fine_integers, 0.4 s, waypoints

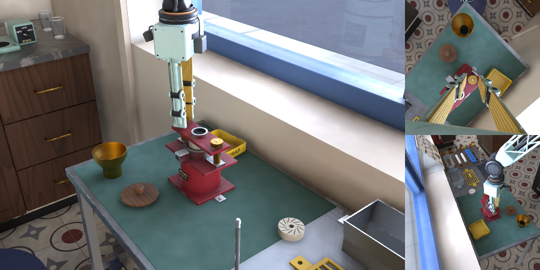R 588 -514 179, 0 -1 -100, 81 58 0, 39. Base. Camera 67 -1357 677, 49 72 -49, 82 -57 -2
58751,-51387,17940,14342,27932,-78,3897,0,0,0

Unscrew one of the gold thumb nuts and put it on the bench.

58789,-51346,17975,22503,21814,-22,3901,-24,-8,-4
